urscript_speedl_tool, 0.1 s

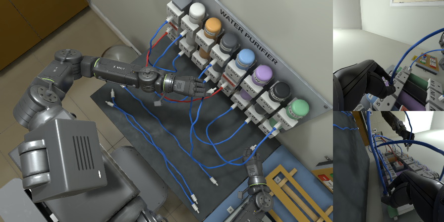R 323 1172 149, 28 67 69, -47 -53 71, 3, tips 13 29 105, 13 52 105, 6 37 53, -8 35 47, -18 35 43. L 135 967 317, 89 45 1, -42 82 39, 4, tips 12 -27 104, 13 -50 105, 6 -38 53, -9 -35 48, -18 -34 44. Base. Camera 1286, 0 97 26, 100 0 0

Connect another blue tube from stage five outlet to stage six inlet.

speedl(in_tool([-0.084, 0.063, 0.007, -0.15, 0.17, -0.20]), a=5) # right
rq_move(254) # right
set_thumb([0.000, 0.000, 0.000]) # right
set_index([0.000, 0.000, 0.000]) # right
set_middle([0.000, 0.000, 0.000]) # right
set_ring([0.000, 0.000, 0.000]) # right
set_little([0.000, 0.000, 0.000]) # right
speedl(in_tool([-0.092, 0.005, 0.100, 0.09, 0.09, 0.01]), a=5) # left
rq_move(255) # left
set_thumb([0.000, 0.000, 0.000]) # left
set_index([0.000, 0.000, 0.000]) # left
set_middle([0.000, 0.000, 0.000]) # left
set_ring([0.000, 0.000, 0.000]) # left
set_little([0.000, 0.000, 0.000]) # left
set_base([0.000, 0.000, 0.00])
